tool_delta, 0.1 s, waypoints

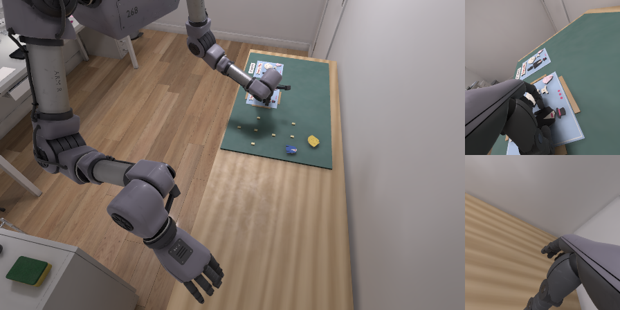R -64 614 161, 0 100 0, 84 0 -54, 96, tips 15 -12 123, 26 105 124, 5 106 125, -16 106 122, -40 102 103. L 188 821 979, 0 100 0, 0 0 -100, 20, tips 16 -22 109, 23 -69 110, 5 -45 64, -12 -42 57, -28 -39 52. Base. Camera 1654, 2 79 61, 100 -3 0

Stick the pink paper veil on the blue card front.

R500500500t500500500 L499501504501500501485t501495499i499504498m500500501r500501501l500500500 B500500500
